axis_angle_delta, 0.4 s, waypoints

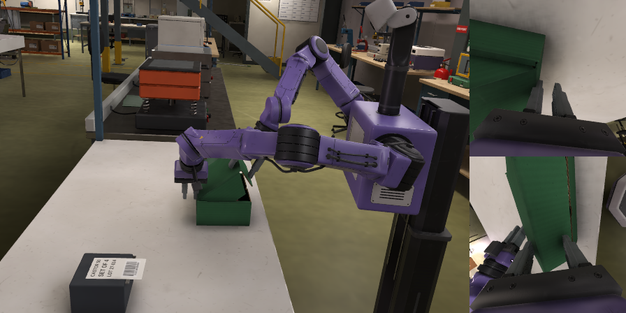R 463 53 160, 44 9 -89, -88 -17 -45, 58. L 613 84 75, 8 -42 -91, 98 19 0, 22. Base. Camera 399 1256 626, 7 -94 -33, -99 -10 7

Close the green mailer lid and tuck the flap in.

right position: 0.1 0.1 -4.6; rotation: 0.18 -0.98 -0.03 11.4; gripper: 5.8
left position: 0.0 0.1 -0.1; rotation: -0.86 0.27 0.44 0.1; gripper: 2.2
base: 0.0 0.0 0.0
